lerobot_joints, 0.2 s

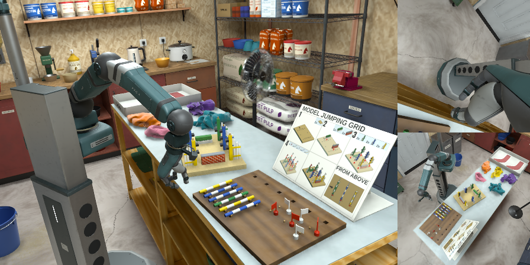R joints 98 52 66 82 123, -2 -567 139, 49 -11 -86, -57 71 -42, 9, tips 15 29 125, 15 64 125, 6 44 75. Torso joints 703. Base. Camera -702 -1179 684, 74 55 -37, 57 -82 -7
{"j1.pos": 98.2, "j2.pos": 52.0, "j3.pos": 66.4, "j4.pos": 81.6, "j5.pos": 123.2, "grip.pos": 10, "thumb_x.pos": 14.9, "thumb_y.pos": 29.4, "thumb_z.pos": 124.6, "index_x.pos": 15.2, "index_y.pos": 64.1, "index_z.pos": 125.4, "middle_x.pos": 6.3, "middle_y.pos": 43.6, "middle_z.pos": 74.5, "t1.pos": 703.0, "forward.pos": 0.0, "left.pos": 0.0, "turn_left.pos": 0.0}

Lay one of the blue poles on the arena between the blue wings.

{"j1.pos": 96.8, "j2.pos": 52.7, "j3.pos": 66.7, "j4.pos": 71.9, "j5.pos": 106.7, "grip.pos": 10, "thumb_x.pos": 14.9, "thumb_y.pos": 29.1, "thumb_z.pos": 124.6, "index_x.pos": 15.0, "index_y.pos": 64.6, "index_z.pos": 125.5, "middle_x.pos": 6.3, "middle_y.pos": 43.5, "middle_z.pos": 73.8, "t1.pos": 703.0, "forward.pos": 0.0, "left.pos": 0.0, "turn_left.pos": 0.0}
